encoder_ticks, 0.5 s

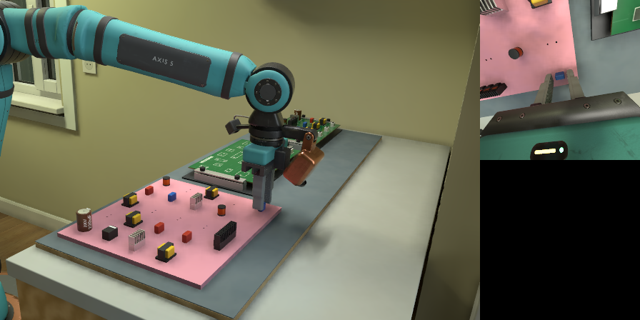R joints -9 12 89 0 79 17, 775 110 42, 0 0 -100, 14 99 0, 28. Camera 975 -674 409, -29 90 -33, 95 32 5
1948,2189,3057,2049,2944,2242,28

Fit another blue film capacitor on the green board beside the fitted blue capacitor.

1948,2190,3063,2049,2936,2243,28
